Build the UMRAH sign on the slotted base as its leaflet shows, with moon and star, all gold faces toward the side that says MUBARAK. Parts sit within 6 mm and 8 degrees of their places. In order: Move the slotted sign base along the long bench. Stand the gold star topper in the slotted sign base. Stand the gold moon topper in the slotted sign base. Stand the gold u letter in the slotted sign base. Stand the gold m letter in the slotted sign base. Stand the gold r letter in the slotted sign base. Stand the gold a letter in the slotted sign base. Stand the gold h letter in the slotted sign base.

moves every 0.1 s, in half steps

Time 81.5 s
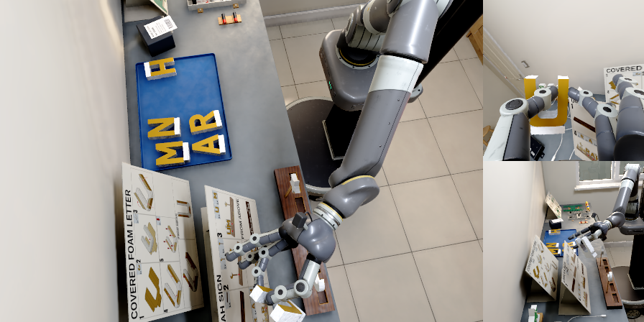C569 R513676245432513428440548564014t500479675i530595677m500517678r470595676e584617378

R606526478499518506500
R605538486503520508500
R602546492505522509500
R597556497509524509500
R592562504514524510500
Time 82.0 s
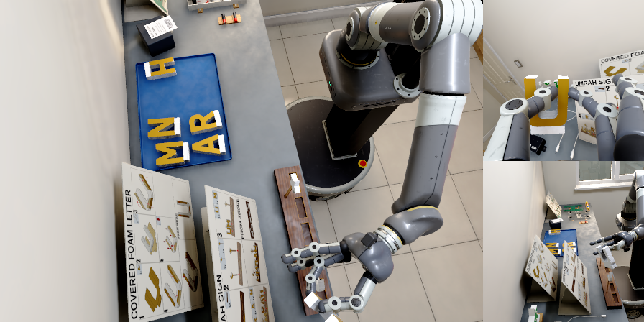C569 R541686242419510442450541577014t500479675i530595677m500517678r470595676e598626366

R586570509516524512500
R579574514518524511500
R573582517522526511500
R566586518522526513500
R553594518522526515500
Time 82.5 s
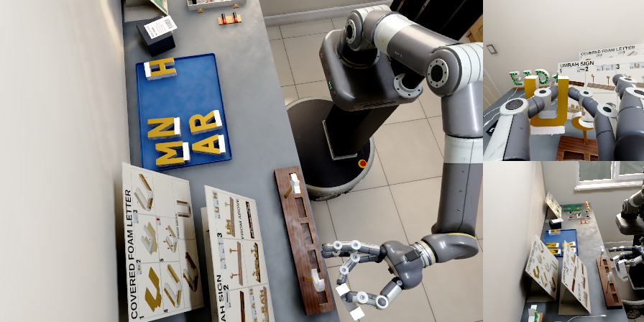C569 R562707247407509464466520592014t500479675i530595677m500517678r470595676e613645352

R539600516522526515500
R520604513518524513500
R502600510514520512500
R487590506509514507500
R480576503503508504500
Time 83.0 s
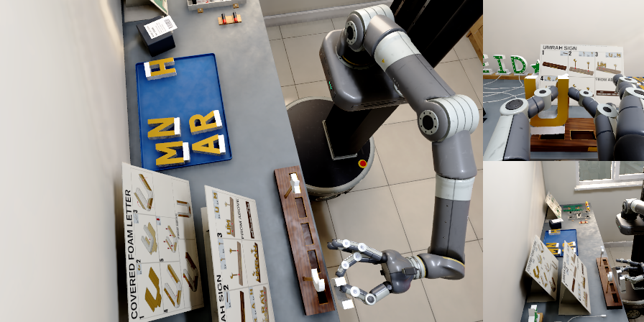C569 R567734251401503485485502599014t500479675i530595677m500517678r470595676e620675341

R478560499500504502500
R482548499
R486532498
R492520499
R496510501
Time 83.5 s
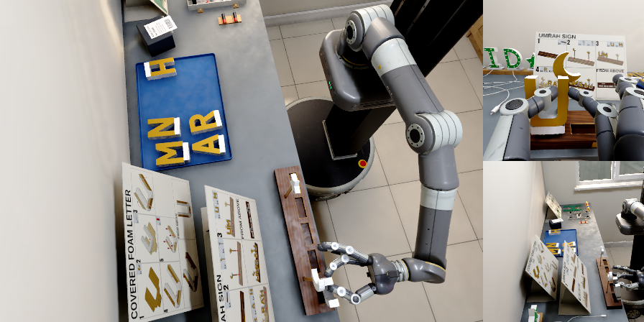C569 R562746251401502487487501599014t500479675i530595677m500517678r470595676e618686338

hold
hold
hold
hold
R500500500499500506500
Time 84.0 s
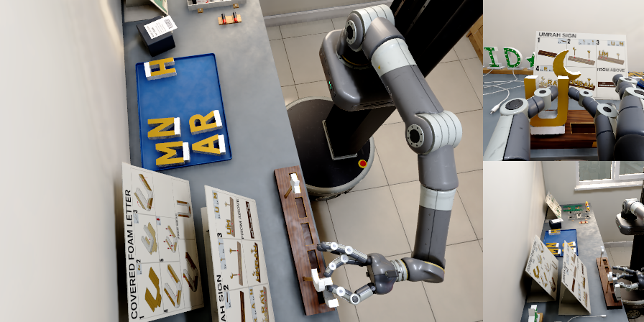C569 R562746251401501486486501599014t500479675i530595677m500517678r470595676e618686338

R500502500500500510500
R502506498498502510500
R500504500498502510500
R500504500498500512500
R500502500498500512500
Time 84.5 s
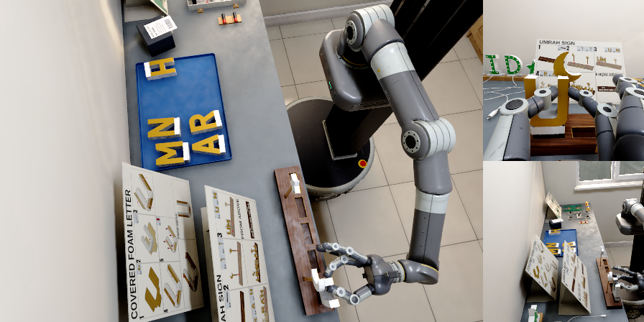C569 R562747250401490487487501599014t500479675i530595677m500517678r470595676e619694338

R500508500499500508500
R500510500499500506500
R500510502
R500506500
hold
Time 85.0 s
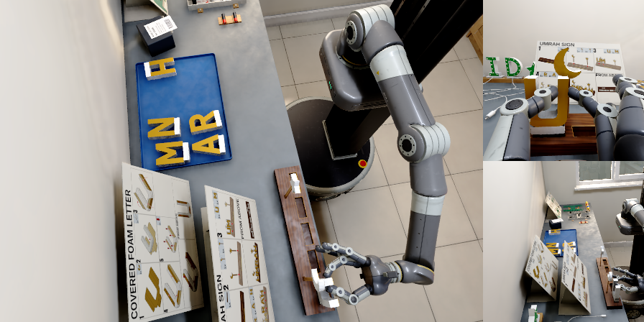C569 R562749250402487488487502599014t500479675i530595677m500517678r470595676e619700338

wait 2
R502500502
R502502502
R502506500
R500510500
R500512500
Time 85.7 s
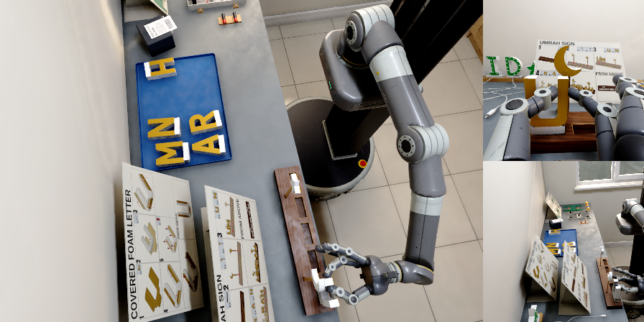C569 R563750250402487488487502599014t500479675i530595677m500517678r470595676e619702338

R500514502
R498516502
R498514500
R500510500
R500508500
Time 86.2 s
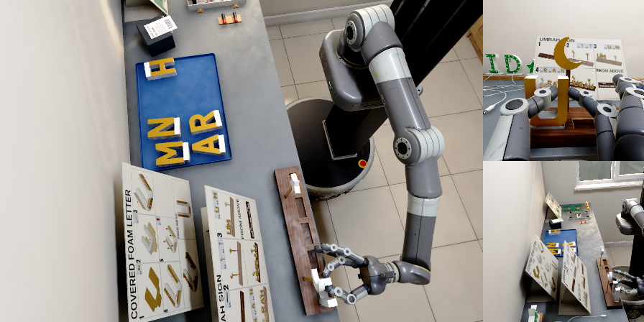C569 R563755250402487488487502599014t500479675i530595677m500517678r470595676e619706338

R500504500
hold
hold
Rt500503499m500496498
R502498502t500501500m500499500
R508500501t500498500m500502500
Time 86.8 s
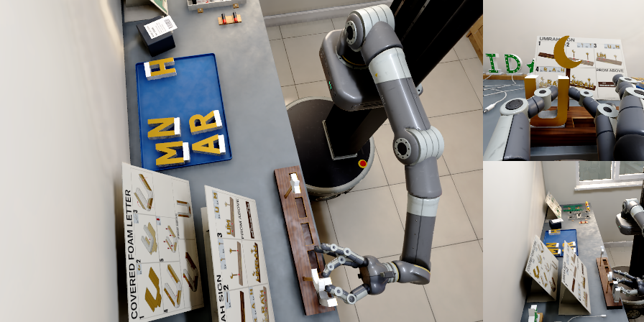C569 R563755250402487488487502599016t500479675i530595677m500518678r470595676e619706338

R516502502t500497500m500503500
R527502504t500496500m500504500
R537500506t500495500i500509496m500506500r500509496
R546498507t500497500i500517491r500519490
R546496507t500498500i500518489r500520489e509506503
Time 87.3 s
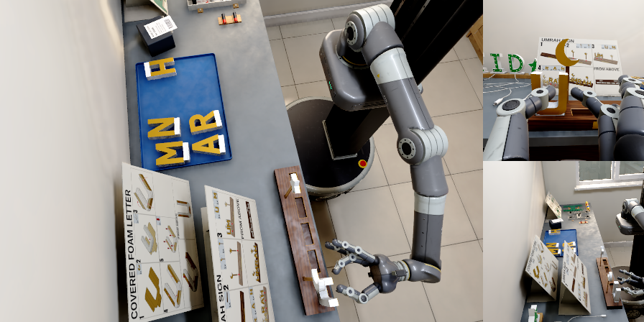C569 R571755251402487487487501599026t500474676i530603673m500523678r470603673e623708339

R539494506i500514491r500517489
R525494504i500512491r500512491
R512496502i500511491r500508493
Rr500506495
R500500500
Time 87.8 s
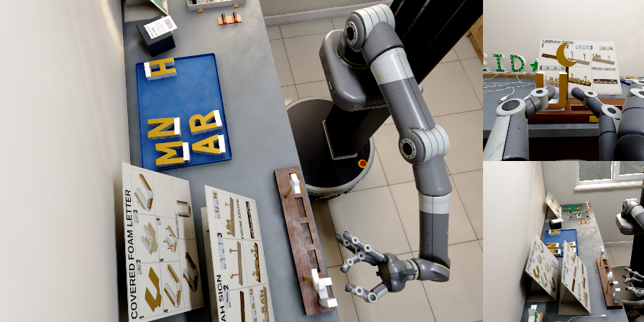C569 R577754252402487488487502599028t500473676i530619662m500525678r470621660e624708340

Ri500503497r500505496
Rr500503497
Rt500497500m500502500
R502490502i500503497m500503500
R505476503i500503497e493470495
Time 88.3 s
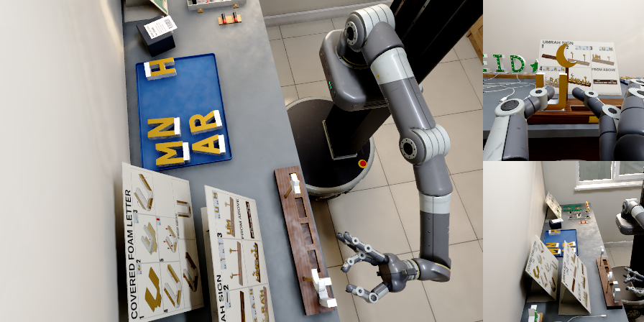C569 R578753252402487487487502599032t500471676i530617664m500527678r470625657e624708340

R509456507e491444495
R510440513i500505496
R508424525499502496500
R502414538501502492500
R492414552502504490500i500505496e483364519
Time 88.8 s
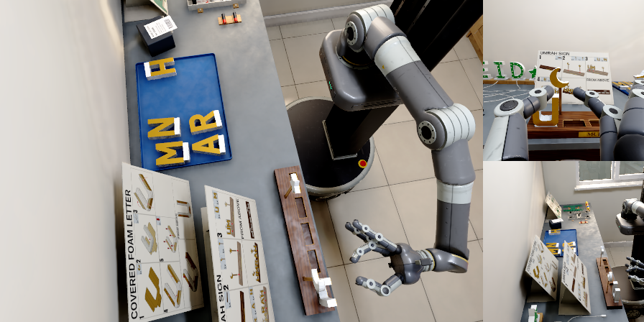C569 R580734259401491487487501599034t500470676i530621661m500528678r470625657e624682340

R481420562502506488500i500505496e461370522
R466430568504506485500
R455440576505508483500
R445450579507512483500
R437464578509514480500
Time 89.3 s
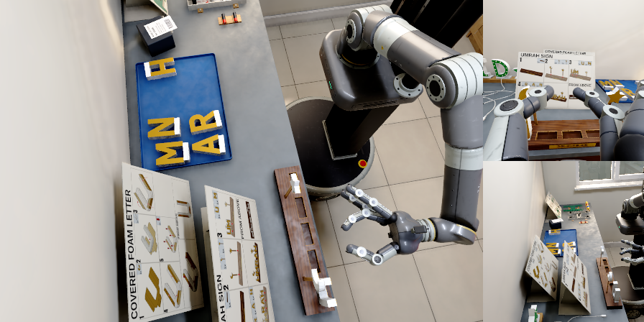C569 R570718277401504491491499600034t500470676i530625657m500528678r470625657e613648350

R429476578509514480500e438422542
R425482576511516480500
R420490573513518478500
R418498569515518478500
R415502566515520478500
